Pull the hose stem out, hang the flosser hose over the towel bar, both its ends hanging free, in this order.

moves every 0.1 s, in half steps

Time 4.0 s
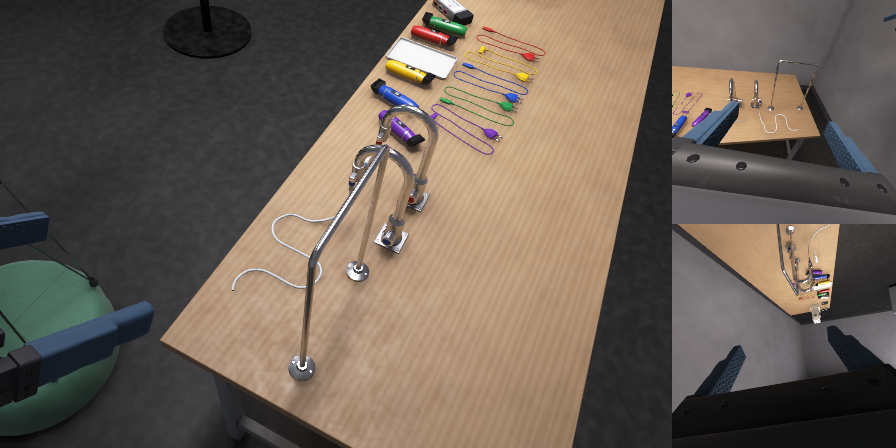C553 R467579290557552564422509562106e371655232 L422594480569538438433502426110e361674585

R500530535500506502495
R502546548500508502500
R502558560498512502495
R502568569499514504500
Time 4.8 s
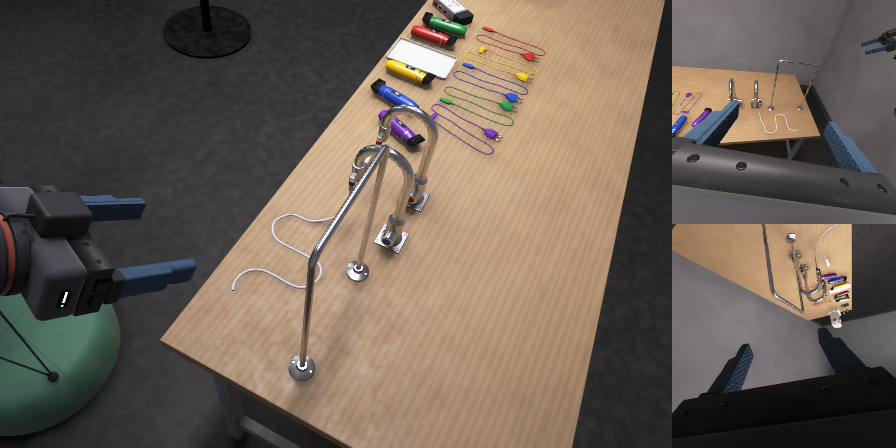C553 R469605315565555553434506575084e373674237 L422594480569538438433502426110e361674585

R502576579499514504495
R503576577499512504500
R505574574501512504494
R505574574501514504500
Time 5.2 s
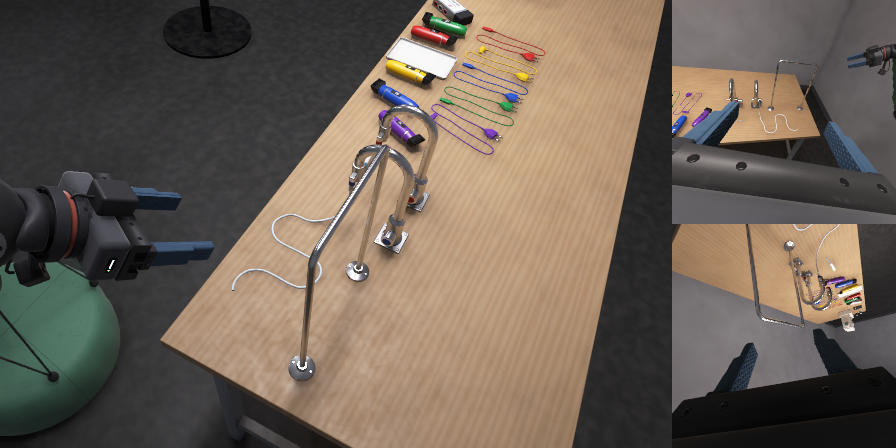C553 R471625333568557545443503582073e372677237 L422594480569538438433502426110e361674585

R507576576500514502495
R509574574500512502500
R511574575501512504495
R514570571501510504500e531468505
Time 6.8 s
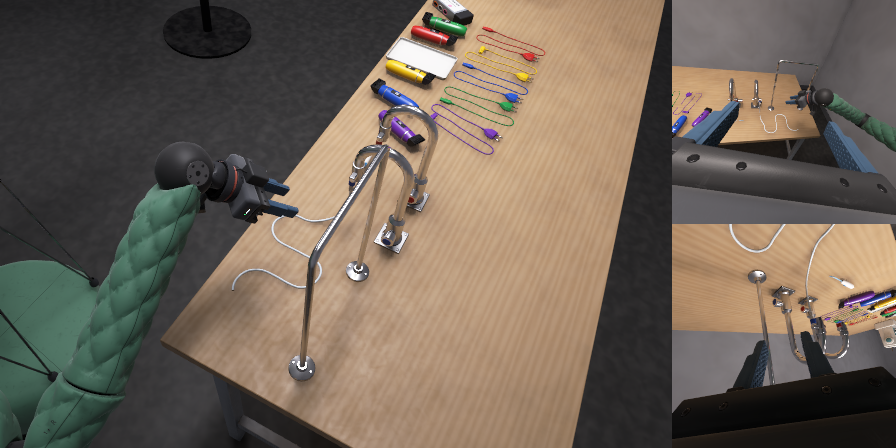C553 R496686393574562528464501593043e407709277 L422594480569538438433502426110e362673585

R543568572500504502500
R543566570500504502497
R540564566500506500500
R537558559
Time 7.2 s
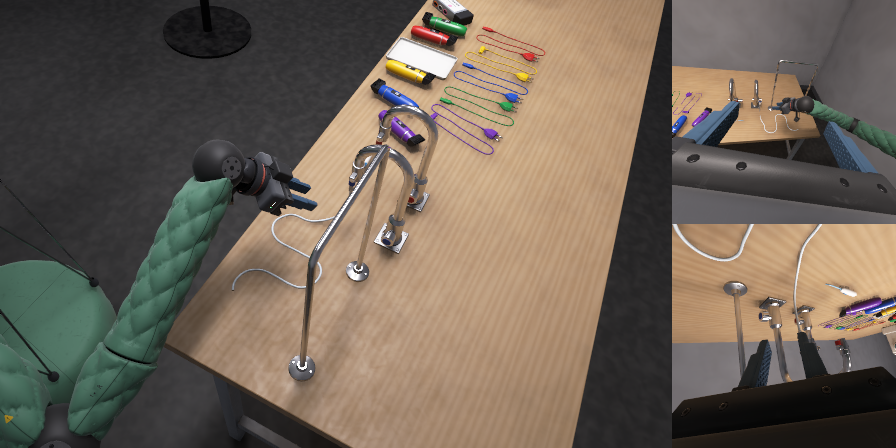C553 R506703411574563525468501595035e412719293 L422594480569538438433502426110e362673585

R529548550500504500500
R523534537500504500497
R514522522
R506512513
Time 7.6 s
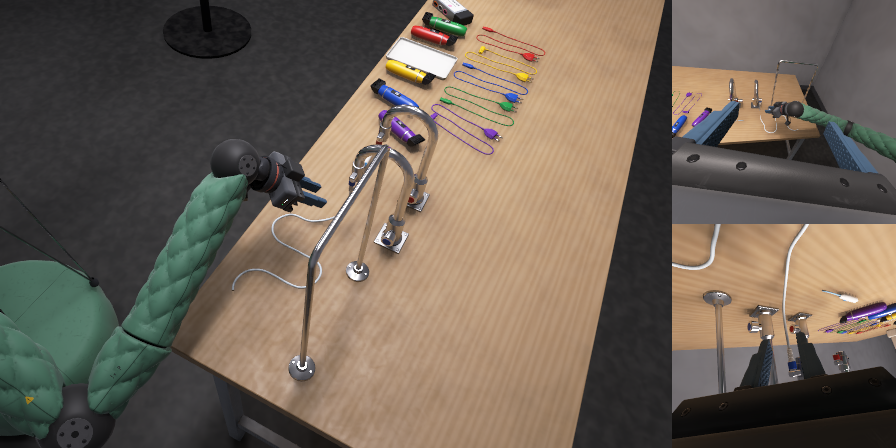C553 R511710418574563523470501595032e414724303 L422594480569537438433502426110e362673585

hold
hold
hold
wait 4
R497494496
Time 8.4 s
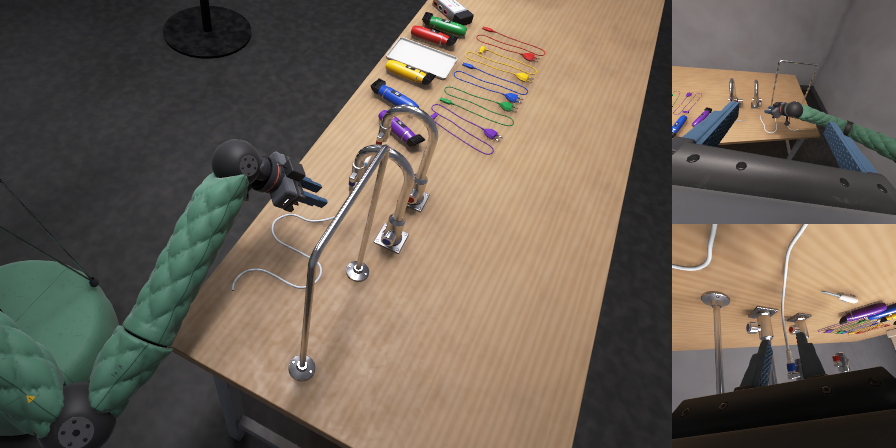C553 R511711418574563523469501595032e414724303 L422594480569537438433502426110e362673585

hold
hold
R500498498
R506498501
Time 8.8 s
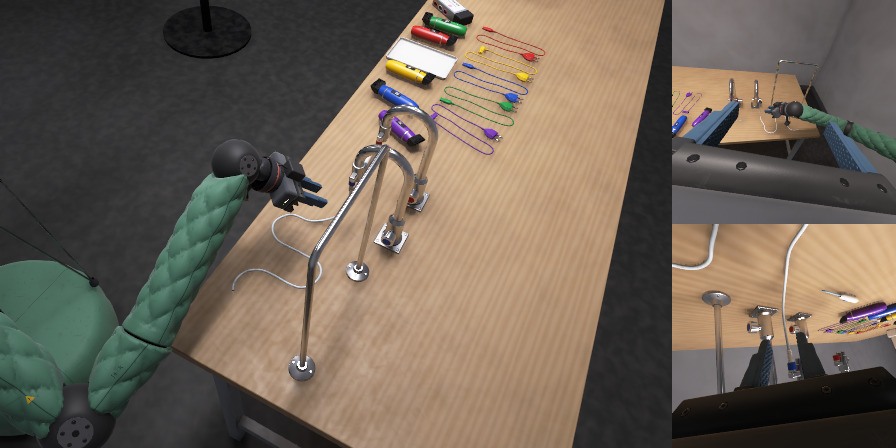C553 R511711418574563523469501595032e414724303 L422594480569537438433502426110e362673585

R515498504500500500495
R530500509
R545500513502500502496
R547500514
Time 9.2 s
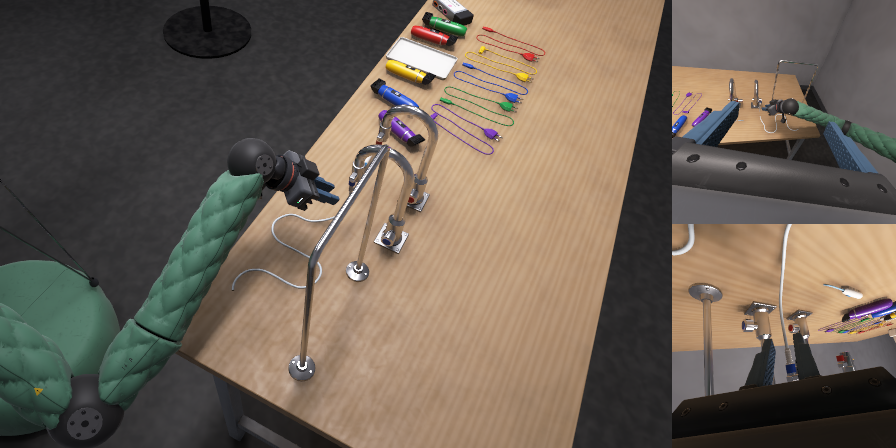C553 R519711421574563524469499595024e417723307 L422594480569537438433502426110e362673585

R542500511
R536498508
R532494509
R523496506
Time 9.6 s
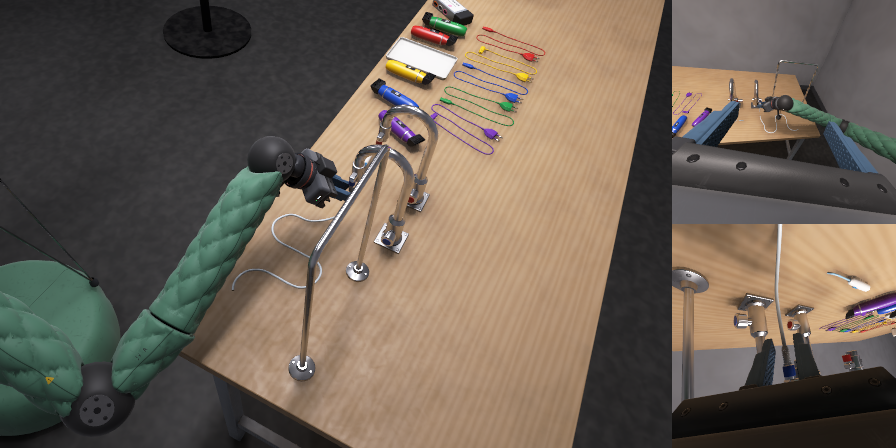C553 R527711423574563524469499595024e420722312 L422594480569537438433502426110e362673585

R519496505
hold
hold
R498498498500500498476
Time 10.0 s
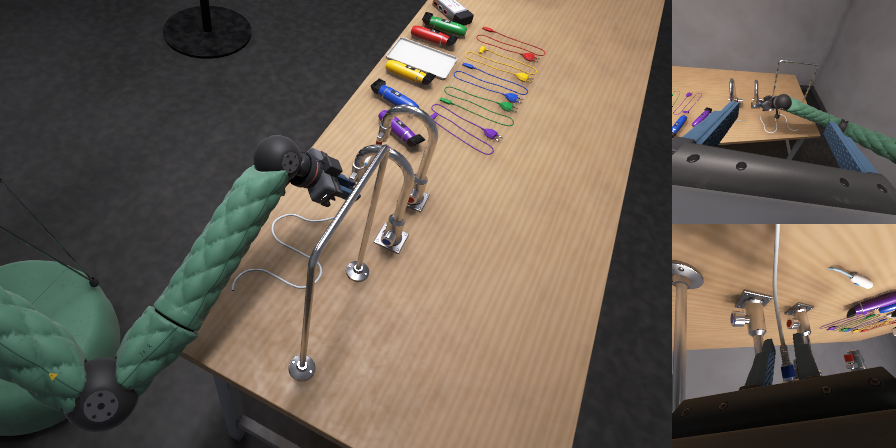C553 R529711424574563524469500595024e421721313 L422594480569537438433502426110e362673585

hold
hold
hold
hold
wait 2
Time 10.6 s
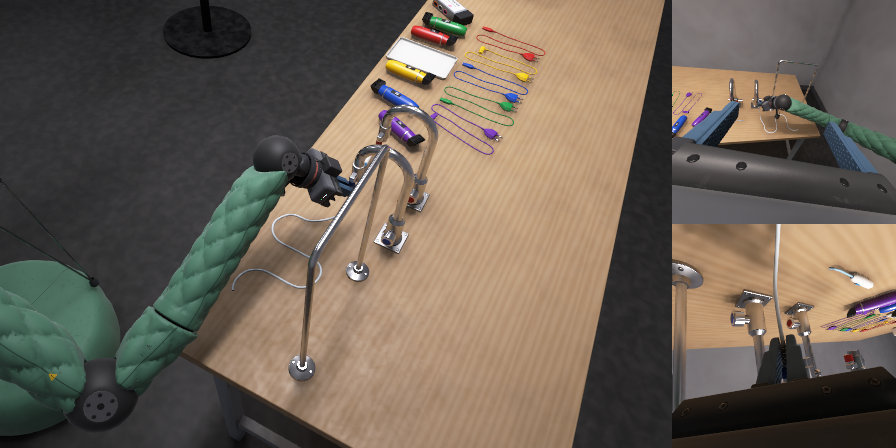C553 R529711424574563524469500595007e421721313 L422594480569537438433502426110e362673585

hold
R498500498
R498504498
R498514498
R498522498500500502500
R498530498
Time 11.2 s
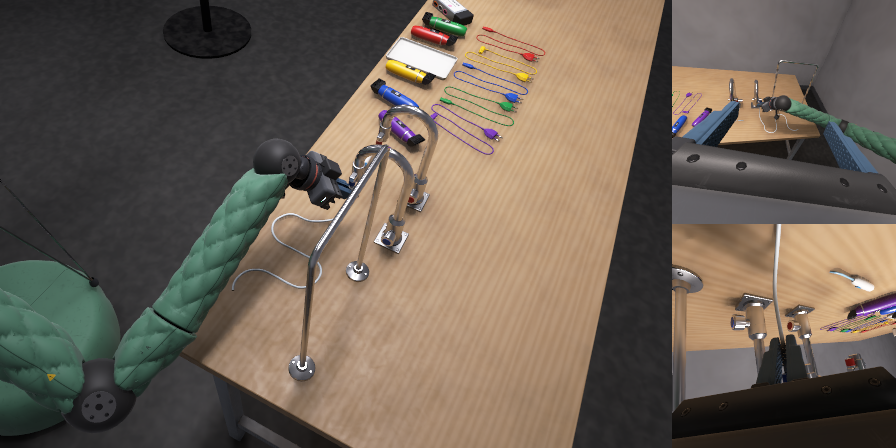C553 R529714424574563524469500595007e420722313 L422594480569537438433502426110e362673585

R498526498
R498514498
R498506498
R498502498
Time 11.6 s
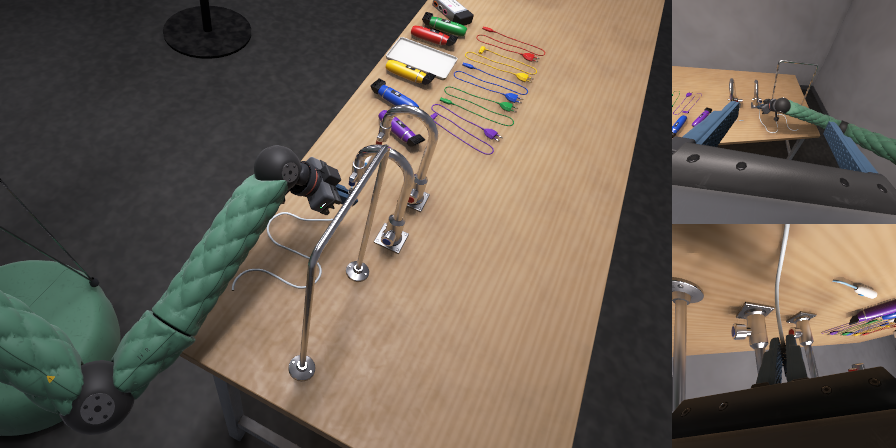C553 R529718424574563524469500595007e419724313 L422594480569537438433502426110e362673585

hold
hold
hold
R491496495
R481494493
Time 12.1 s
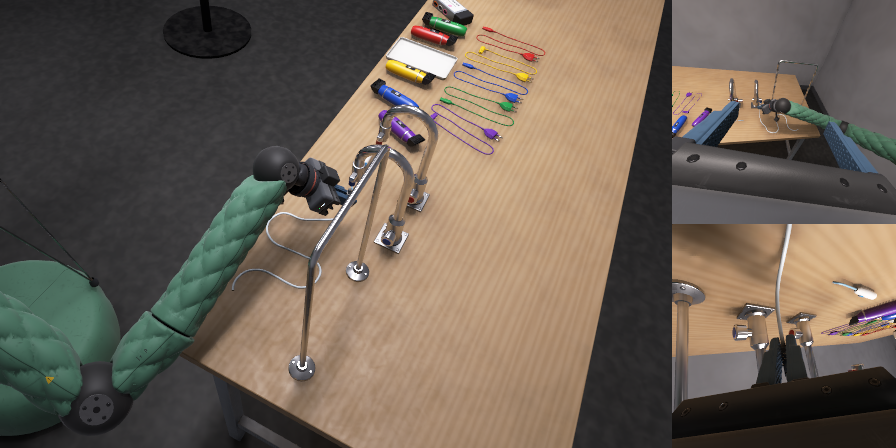C553 R528718423574563524469500595007e419724312 L422594480569537438433502426110e362673585

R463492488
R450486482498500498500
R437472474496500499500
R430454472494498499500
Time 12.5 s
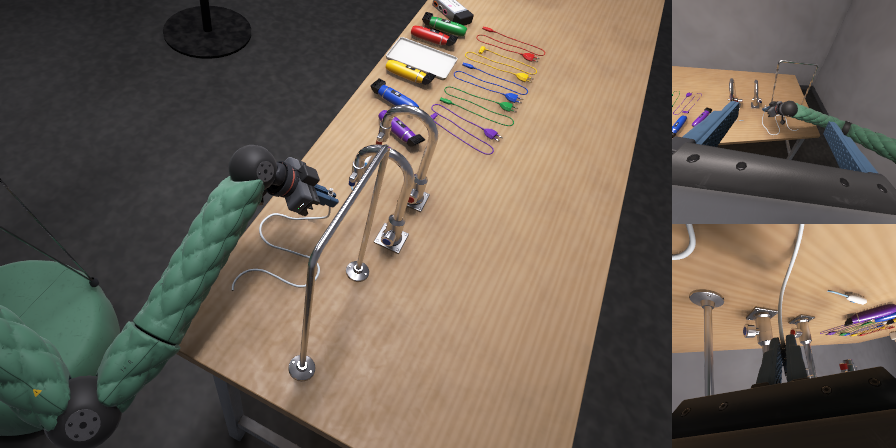C553 R516714419574563523469502595007e415725306 L422594480569537438433502426110e362673585

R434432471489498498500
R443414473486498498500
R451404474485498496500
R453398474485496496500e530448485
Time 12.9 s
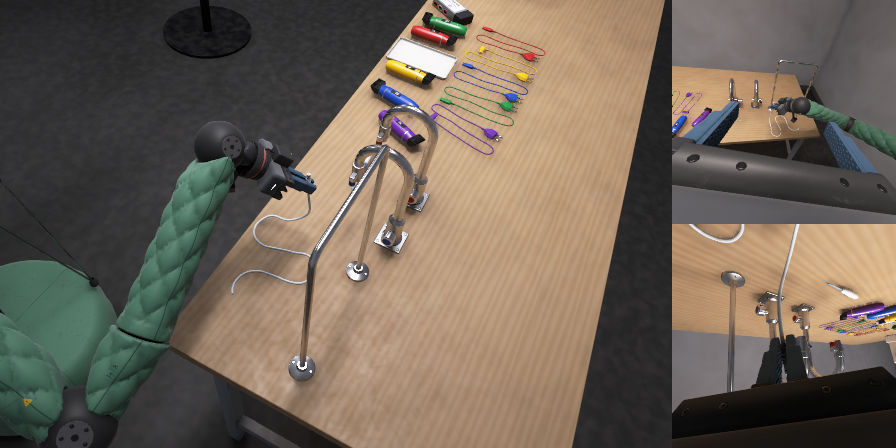C553 R506699414575563519468511594007e417718300 L422594480569537438433502426110e362673585

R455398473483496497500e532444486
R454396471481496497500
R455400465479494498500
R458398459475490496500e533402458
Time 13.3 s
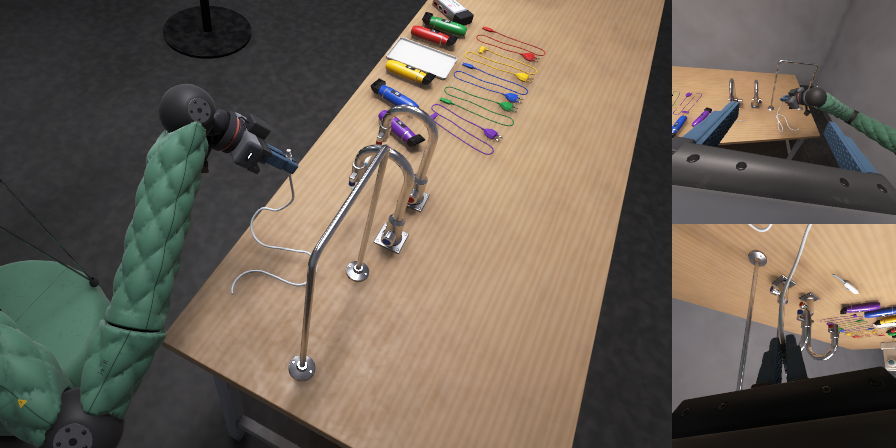C553 R495675406577563512464526590007e423705295 L422594480569537438433502426110e362673585

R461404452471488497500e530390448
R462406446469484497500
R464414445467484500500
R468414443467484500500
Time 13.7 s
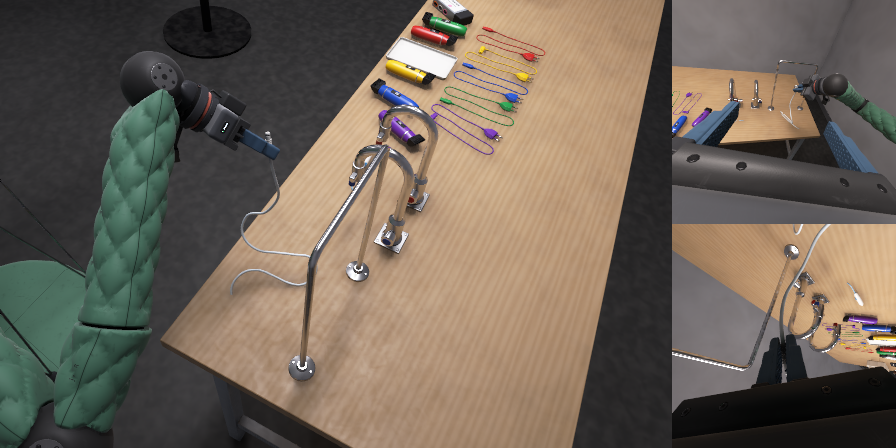C553 R488658396577563507457545578007e427684284 L422594480569537438433502426110e362673585

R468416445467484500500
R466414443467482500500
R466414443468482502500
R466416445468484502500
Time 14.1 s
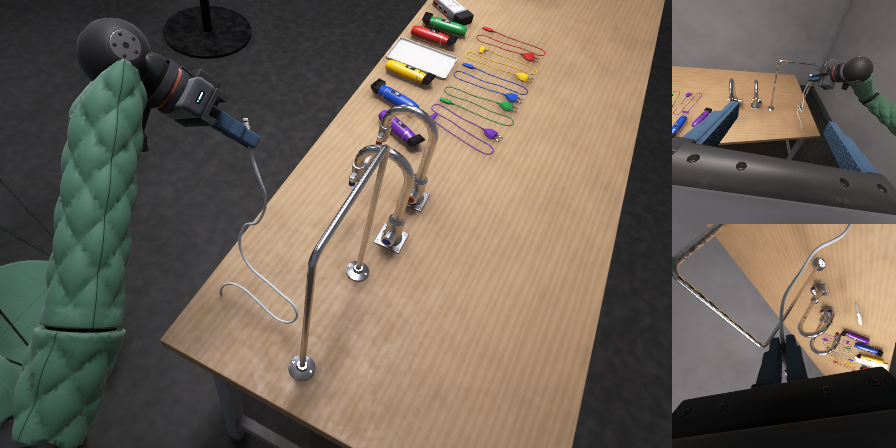C553 R482641384577564502448562559007e426669276 L422594480569537438433502426110e362673585

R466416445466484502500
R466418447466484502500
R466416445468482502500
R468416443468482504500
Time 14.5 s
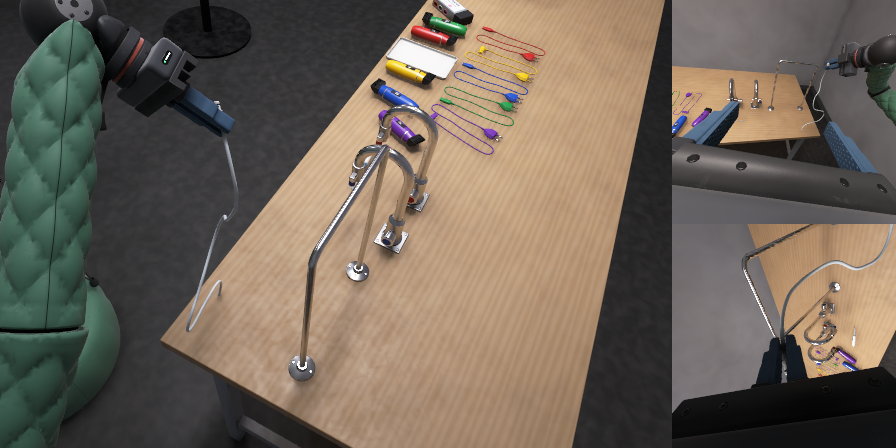C553 R475623372577564495441573534007e423655269 L422594480569537438433502426110e362673585

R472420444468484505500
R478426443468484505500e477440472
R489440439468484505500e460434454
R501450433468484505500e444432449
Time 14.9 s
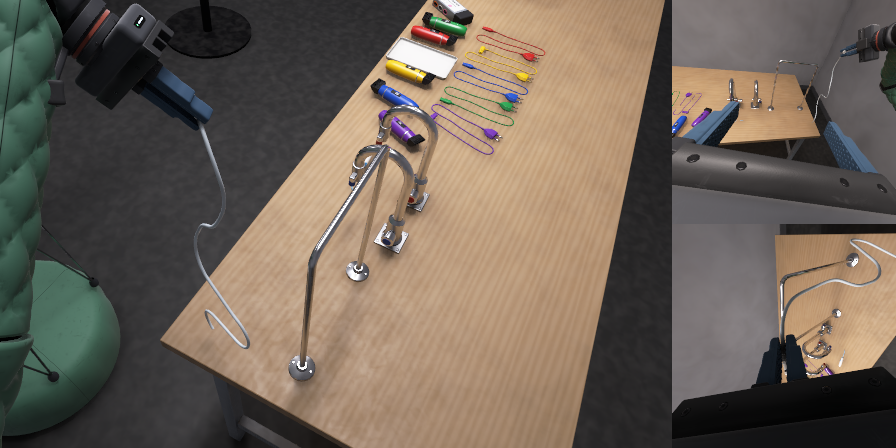C553 R471607357575565488435576505007e417641261 L422594480569537438433502426110e362673585

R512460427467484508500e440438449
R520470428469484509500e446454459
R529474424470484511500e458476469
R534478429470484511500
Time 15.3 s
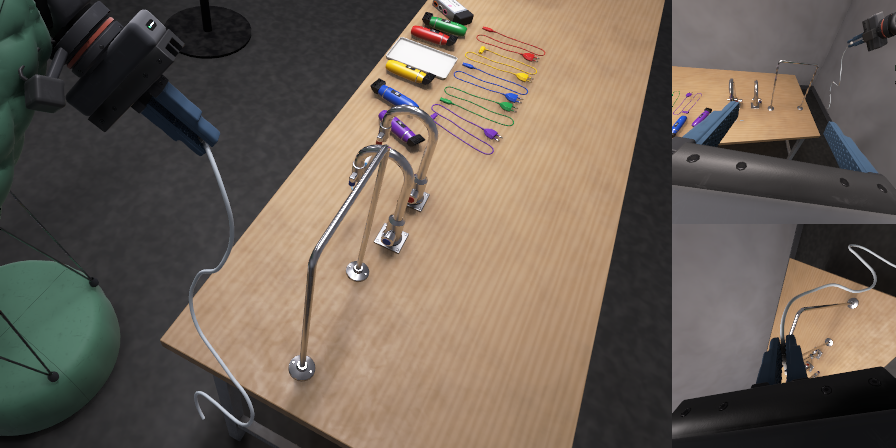C553 R476601343572567482431570482007e404630250 L422594480569537438433502426110e362673585

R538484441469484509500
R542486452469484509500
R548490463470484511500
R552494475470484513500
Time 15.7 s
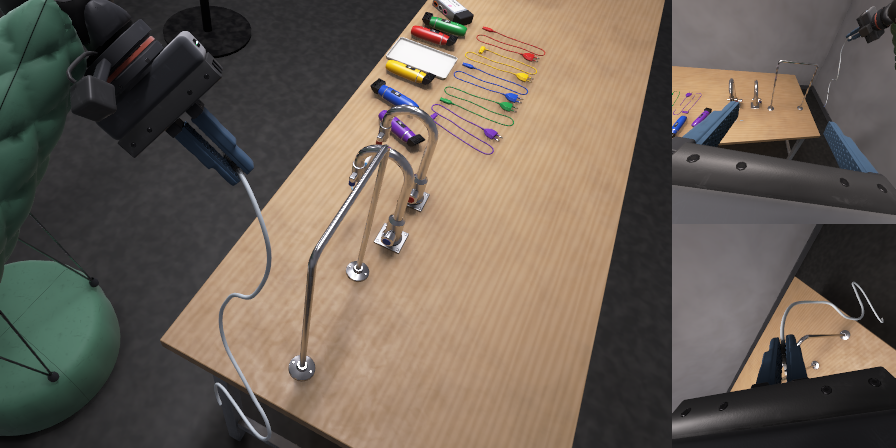C553 R486600331569568476429558459007e403630249 L422594480569538438433502426110e362674585

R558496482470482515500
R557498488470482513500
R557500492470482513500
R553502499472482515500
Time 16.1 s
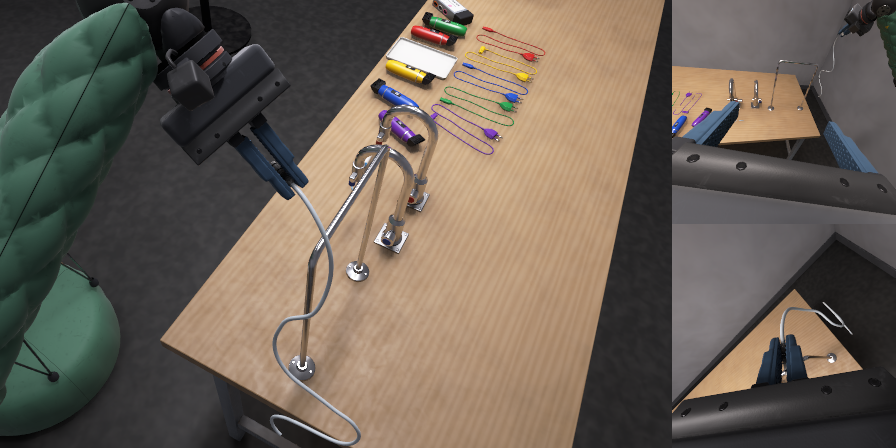C553 R501600328564570469431535437007e408628254 L422594480569538438433502426110e362673585

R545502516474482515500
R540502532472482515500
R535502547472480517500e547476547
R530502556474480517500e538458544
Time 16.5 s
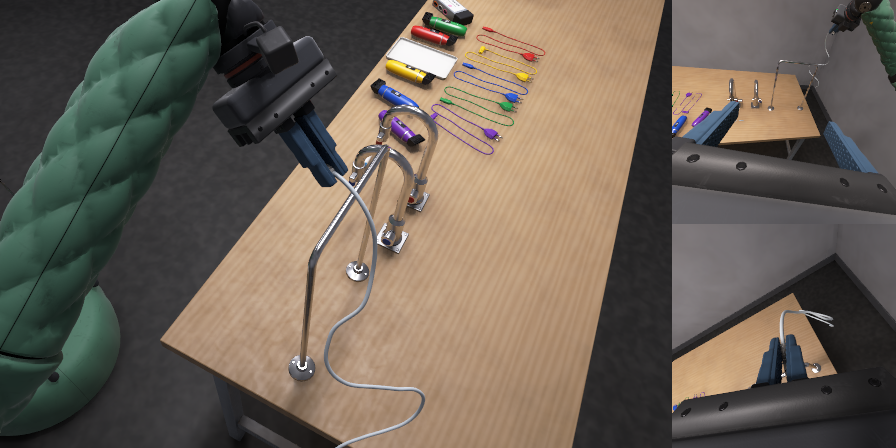C553 R509602334561571464437515424007e416625262 L422594480569538438433502426110e361673585

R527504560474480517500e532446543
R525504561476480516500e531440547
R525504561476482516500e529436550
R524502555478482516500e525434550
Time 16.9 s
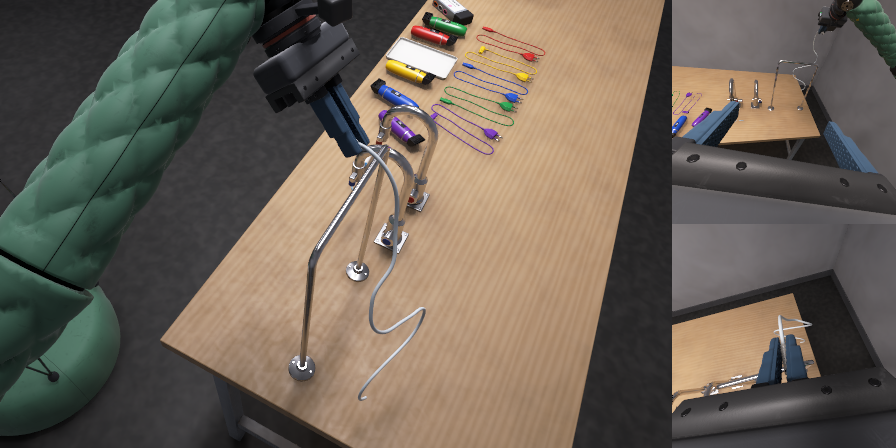C553 R517604348557571458450490414007e421611270 L422594480569538438433502426110e362673585

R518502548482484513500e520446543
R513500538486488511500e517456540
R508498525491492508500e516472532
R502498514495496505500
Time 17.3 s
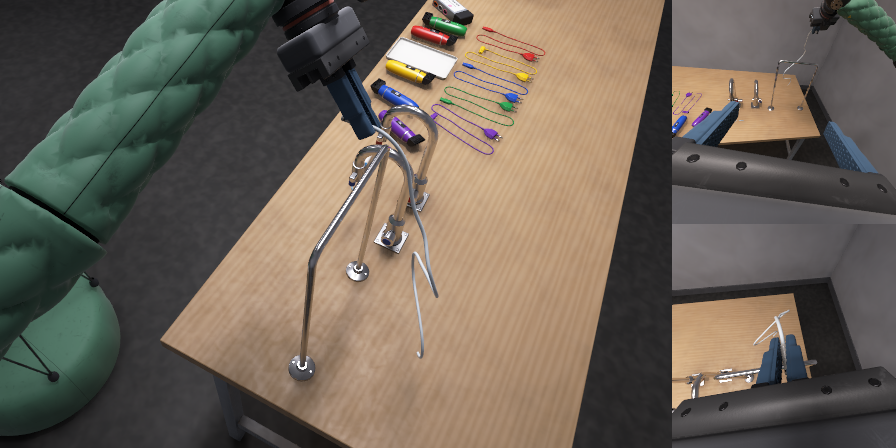C553 R520604355555571456458478412007e423601277 L422594480569537438433502426110e362673585

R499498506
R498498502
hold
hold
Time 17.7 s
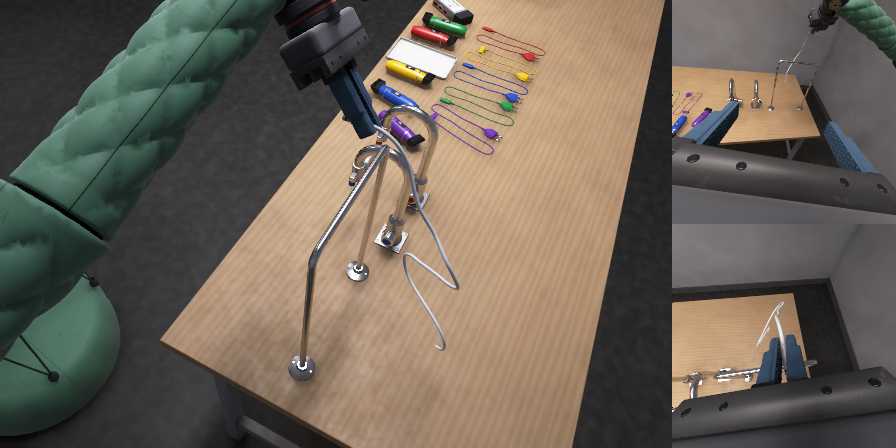C553 R520604355555571456458477412007e424601278 L422594480569538438433502426110e362673585

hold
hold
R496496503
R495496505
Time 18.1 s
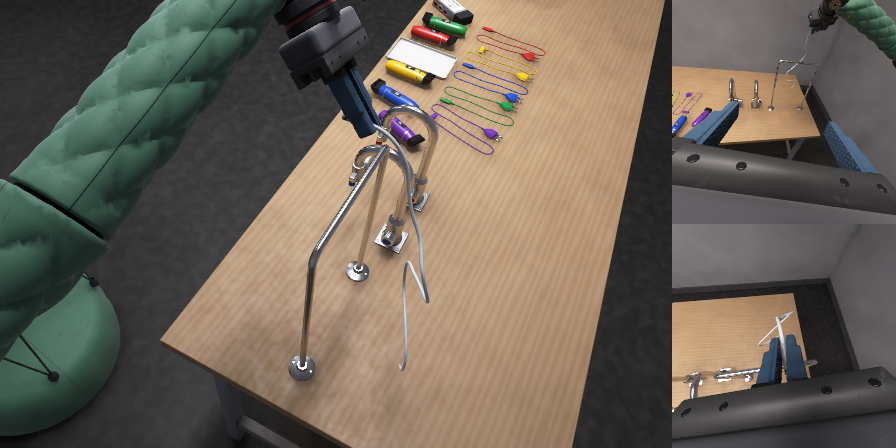C553 R520604356555571456458477412007e424601278 L422594480569538438433502426110e362673585

hold
hold
hold
hold
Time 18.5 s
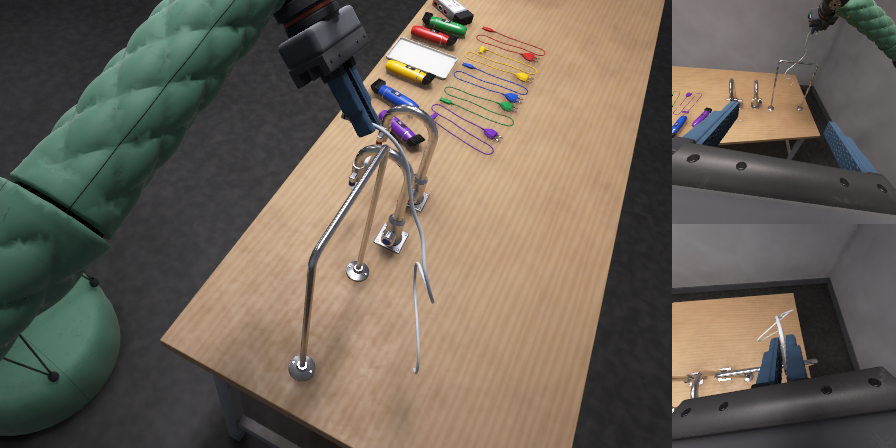C553 R520604356555571456458477412007e424601278 L422594480569538438433502426110e362673585

hold
hold
hold
hold
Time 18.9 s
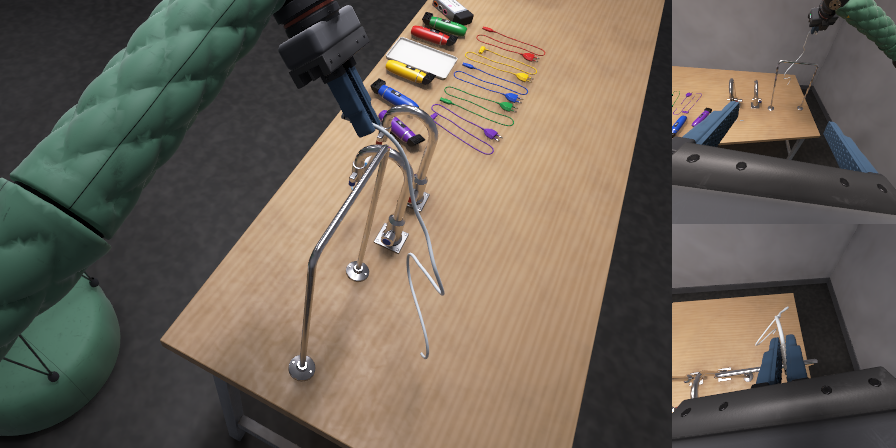C553 R520604356555571456458477412007e424601278 L422594480569538438433502426110e362673585

hold
hold
hold
hold
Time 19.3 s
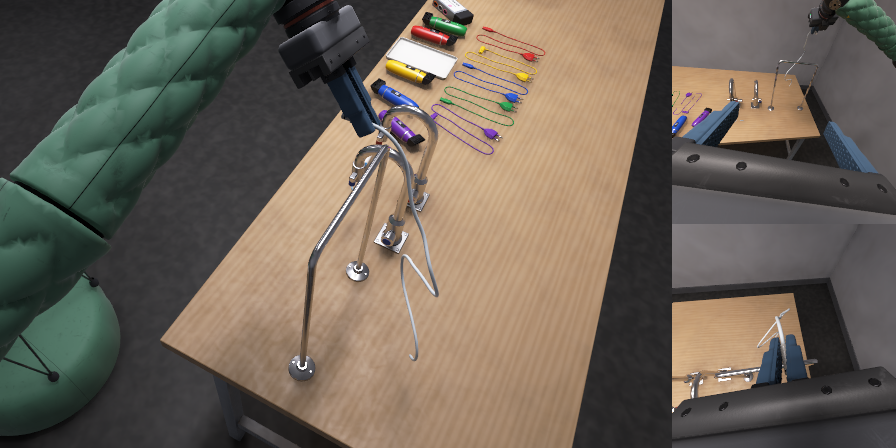C553 R520604356555571456458477412007e424601278 L422594480569538438433502426110e362673585

hold
hold
hold
hold
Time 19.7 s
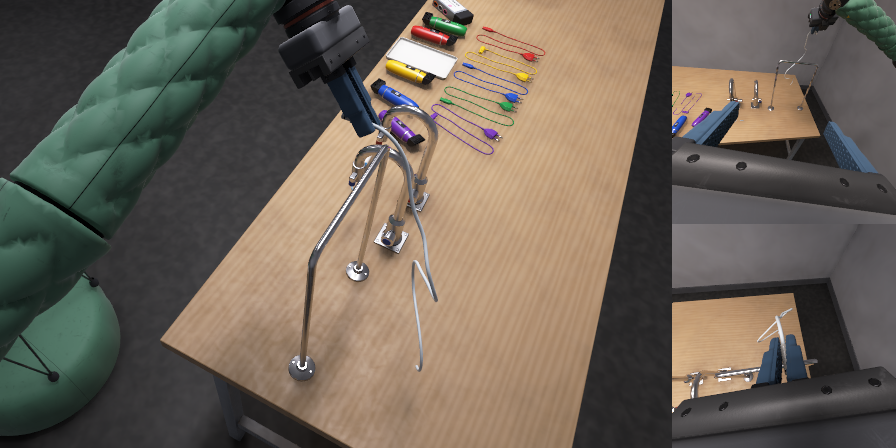C553 R520604356555571456458477412007e424601278 L422594480569538438433502426110e362673585

hold
hold
hold
hold
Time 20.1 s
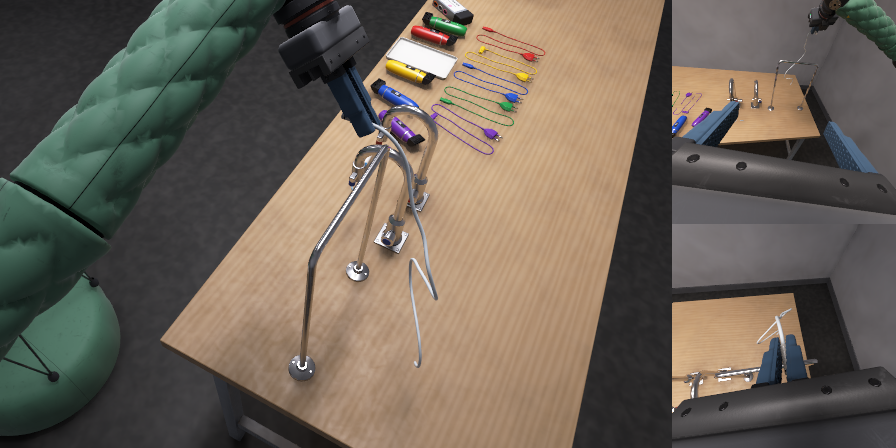C553 R520604356555571456458477412007e424601278 L422594480569538438433502426110e362673585

hold
hold
R490500502
R479504506498502498500e499488504
R463512508496504499500e490470504
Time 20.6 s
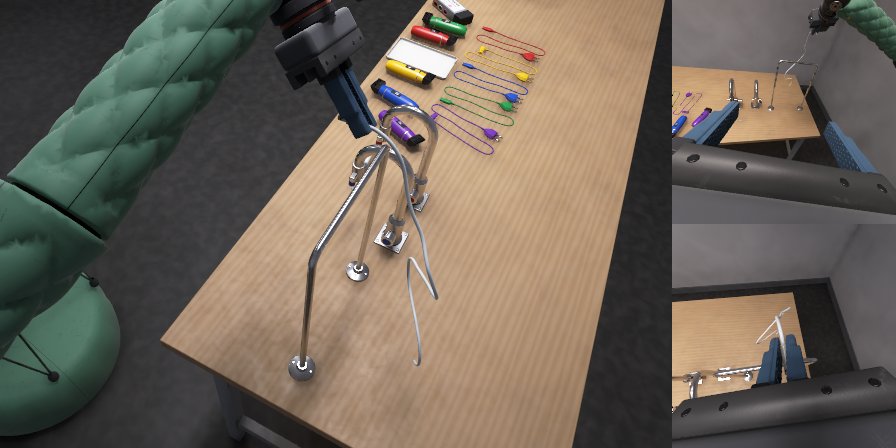C553 R519605356555571455458477412007e423600277 L422594480569538438433502426110e362673585

R449516513496506499500e484458503
R434526518496508501500e481446507
R426534521496512501500e480438512
R425544521496514499500e479434518
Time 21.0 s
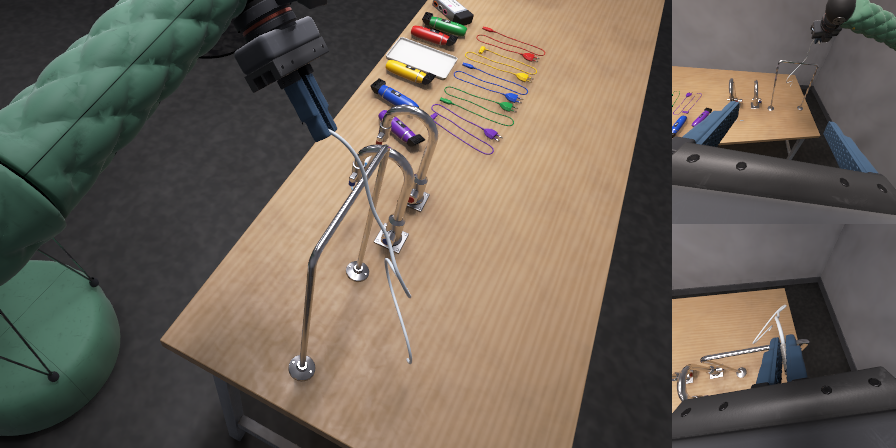C553 R505612359553568449452474416007e417588276 L422594480569537438433502426110e361673585

R428548519495514497500e482438523
R431554514497516496500e496464521
R435556513497516496500
R441564510499516496500e514494522
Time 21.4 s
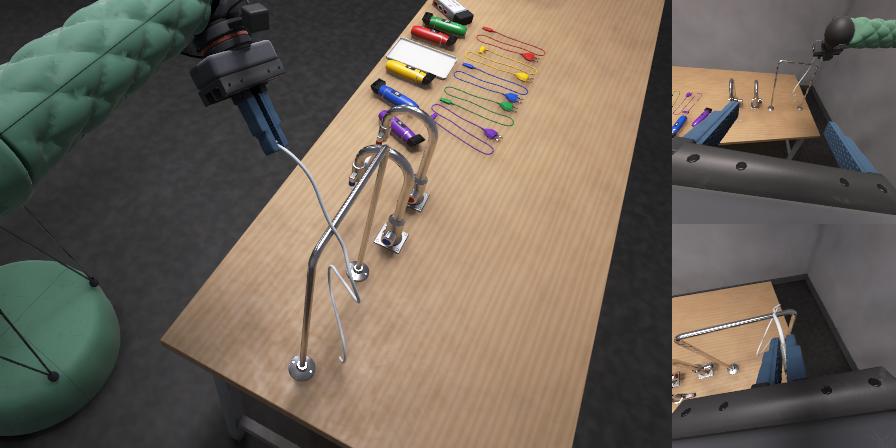C553 R491624363549565441442474423007e414580278 L422594480569537438433502426110e362673585

R446568505501516492500e510486525
R452570502500516490500e518498521
R457574499500516490500e528518520
R467580496500516490500e531530517
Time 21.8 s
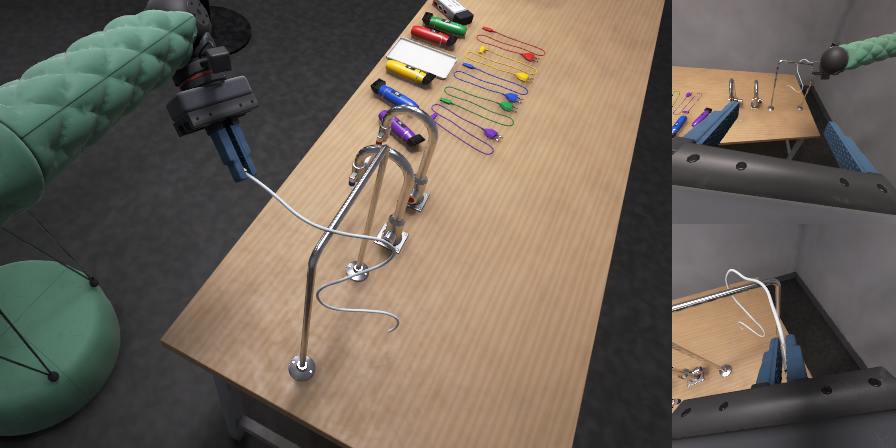C553 R480640363546561436432478430007e416580281 L422594480569537438433502426110e361673585

R476582492502516487500e533534517
R486584488502514487500e533536517
R496584487502512487500e533536517
R508582488502512487500
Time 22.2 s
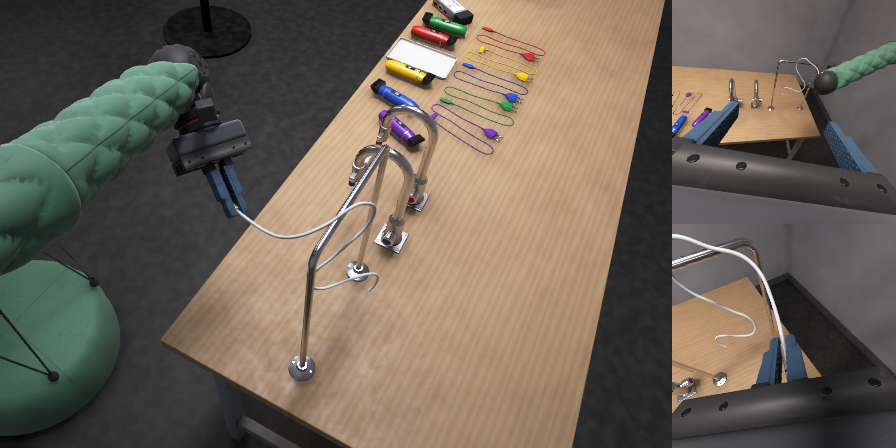C553 R478659361544558431423486438007e421587283 L422594480569538438433502426110e362673585

R520580486502510487500
R528578487502508489500
R532576486502508489500
R541572489502506487500
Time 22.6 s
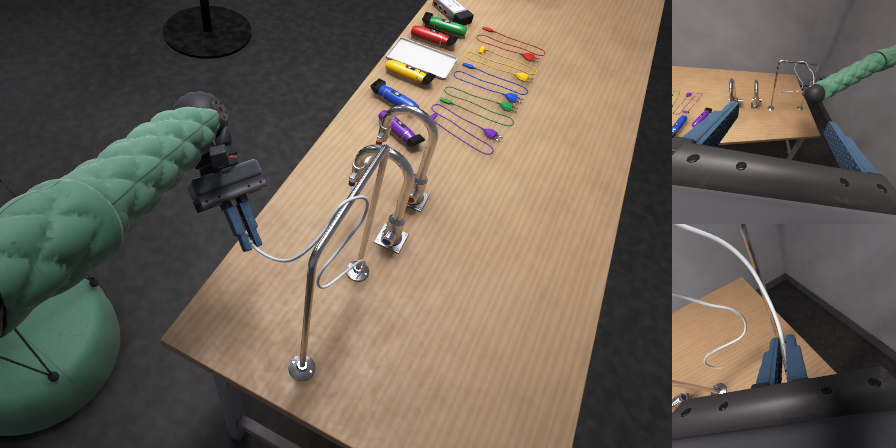C553 R483675359544555429418492444007e428596286 L422594480569538438433502426110e362673585

R549568491502504487500e535550524
R556562492502504487500e535552526
R559558492502504487500
R554546495500502490500
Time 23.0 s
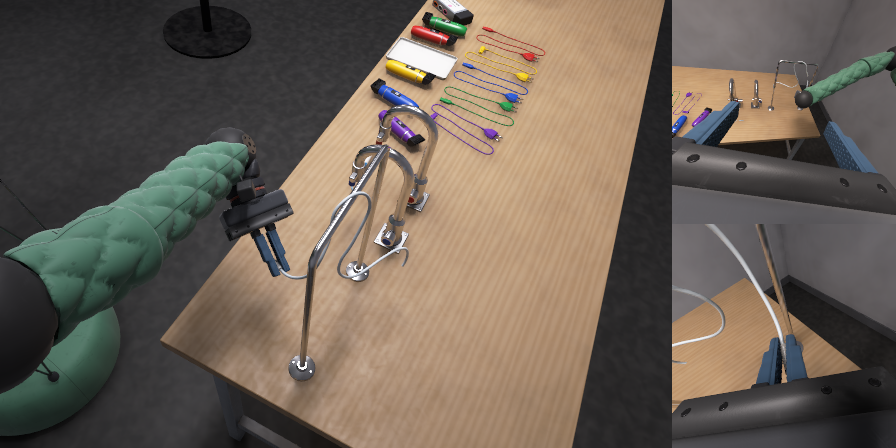C553 R496691357546552428415502448007e434605290 L422594480569538438433502426110e362673585

R544536496500500490500
R530522499
R518512499501500496500
R508502499
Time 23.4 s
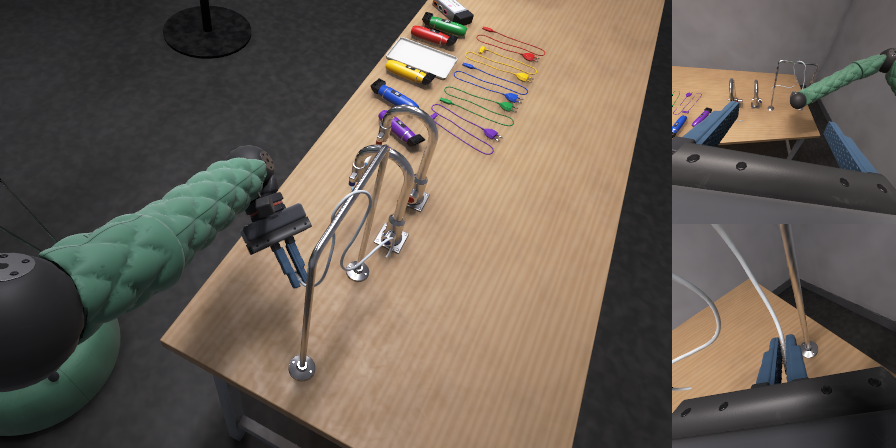C553 R503697356548550427415505448007e436609293 L422594480569538438433502426110e362673585

hold
R498498500
hold
hold
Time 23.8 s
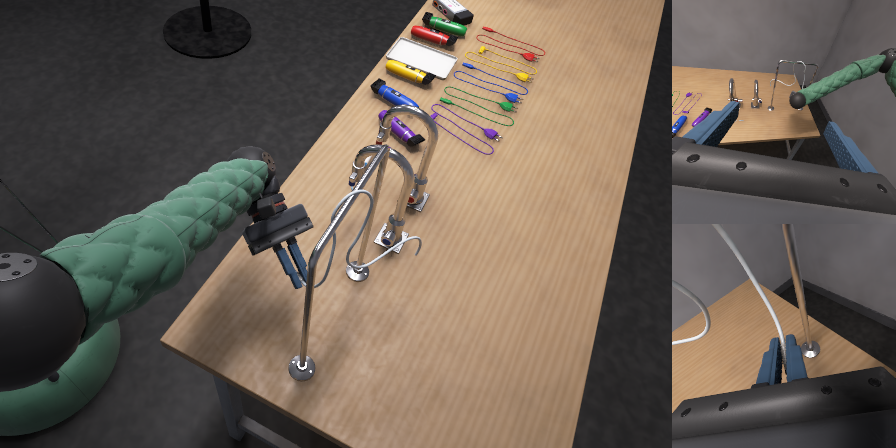C553 R504698356548550428415506448007e437609293 L422594480569537438433502426110e362673585

hold
R498496498
hold
hold
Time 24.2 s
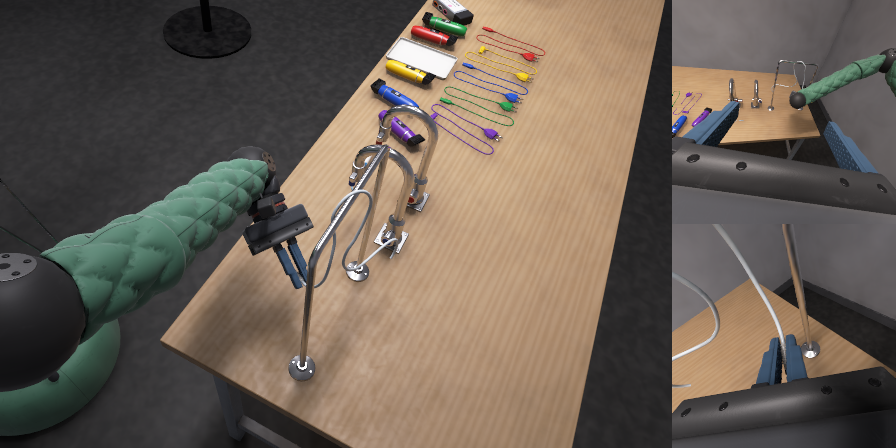C553 R504698356548550428415506448007e436609293 L422594480569537438433502426110e362673585

hold
hold
hold
hold
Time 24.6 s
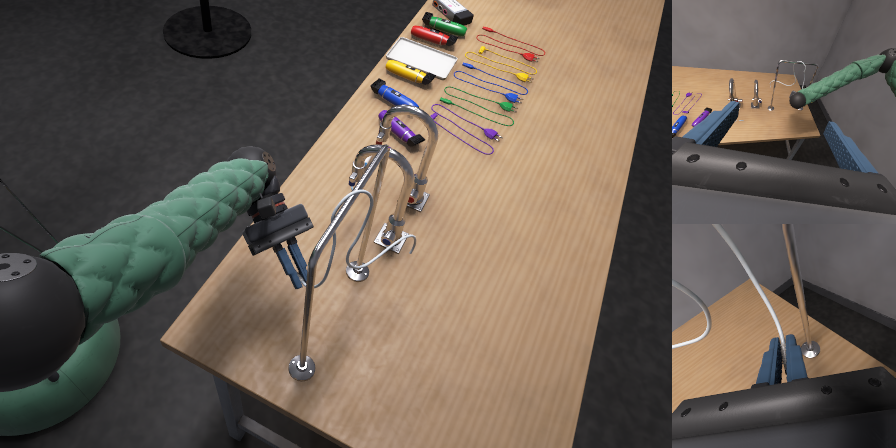C553 R504698356548550428415506448007e436609293 L422594480569537438433502426110e362673585

hold
hold
hold
hold
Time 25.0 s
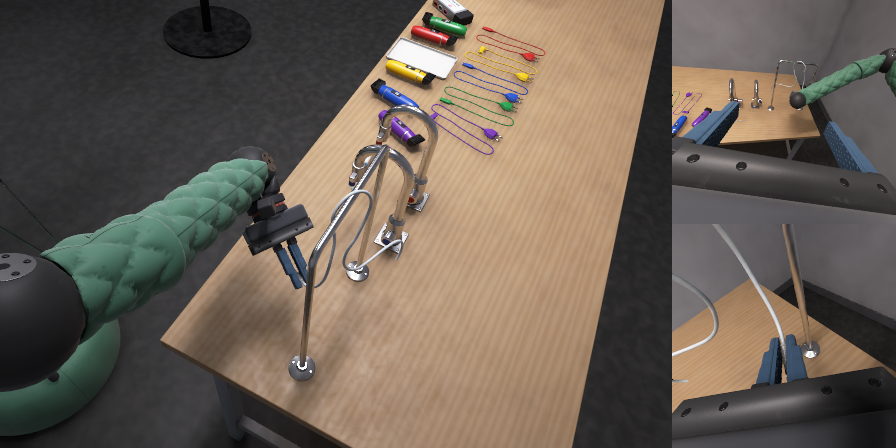C553 R504698356548550428415506448007e436609293 L422594480569537438433502426110e362673585

hold
hold
hold
hold
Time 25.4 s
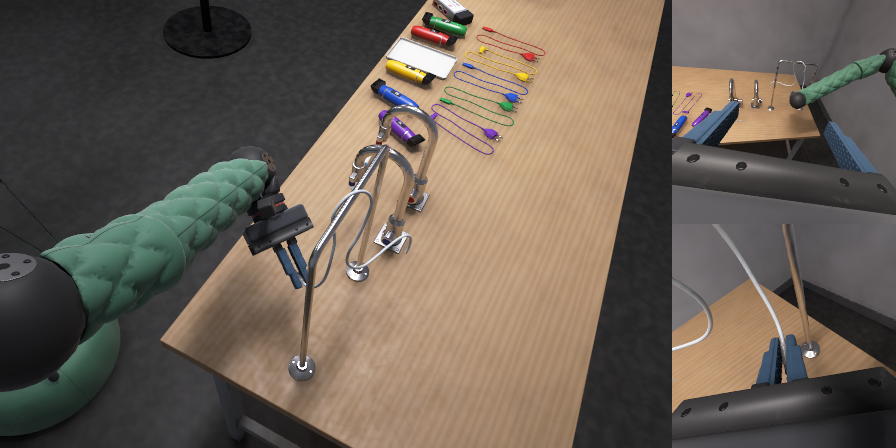C553 R504698356548550428415506448007e436609293 L422594480569537438433502426110e362673585

hold
hold
hold
hold
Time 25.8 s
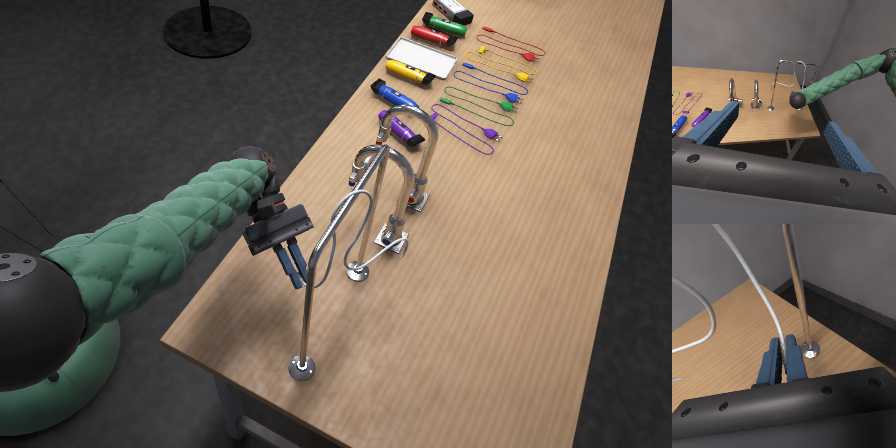C553 R504698356548550428415506448007e436609293 L422594480569537438433502426110e362673585

hold
R500498498500500500533
hold
hold
hold
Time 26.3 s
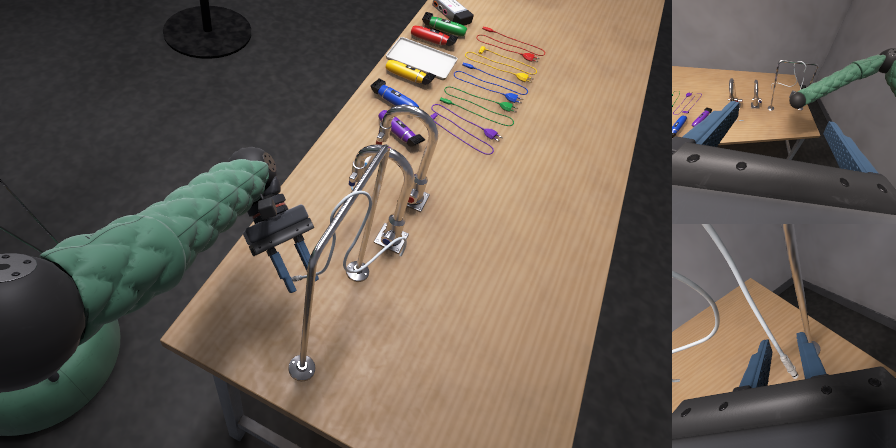C553 R504698356548550428415506448040e436609293 L422594480569537438433502426110e362673585

hold
hold
R494496503
R489498508502500500500
